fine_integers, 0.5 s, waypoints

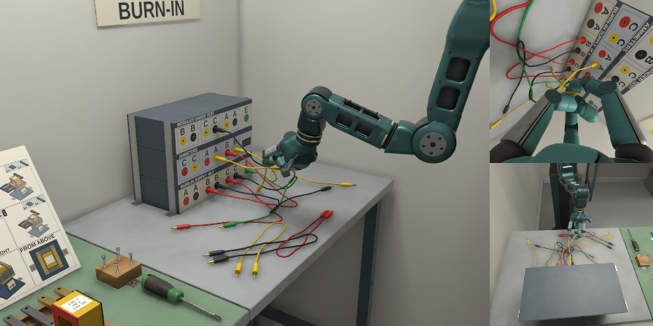R 523 44 1002, 80 -17 -57, 56 -12 82, 11, tips 0 29 106, 5 3 146, -5 3 147. Base. Camera -129 1079 1441, 55 -77 -34, -82 -58 -1
52251,4444,100159,17740,14371,7537,1093,0,2949,10601,490,283,14643,-533,308,14697,0,0,0

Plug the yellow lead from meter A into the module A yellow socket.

54445,6503,108032,14993,14326,9905,2371,0,2952,10611,-1309,-817,13074,1362,-789,13109,3,0,0
